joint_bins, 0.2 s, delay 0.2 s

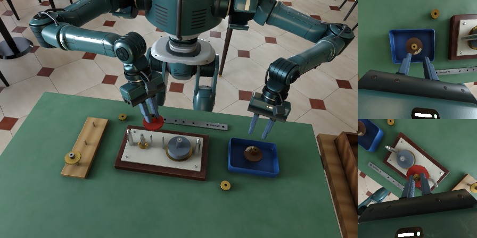R joints 89 28 -80 100 -96 82 22, 486 -33 1039, 20 24 -95, 76 -65 0, 16. L joints 64 71 -65 119 -106 79 31, 444 296 969, 30 -9 -95, -27 -96 0, 32. Torso joints 413. Base. Camera 924 87 1586, -62 -6 -78, -13 99 3

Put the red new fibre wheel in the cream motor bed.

127 126 127 126 126 127 128 1 128 129 128 128 129 128 127 74 127 128 128 128
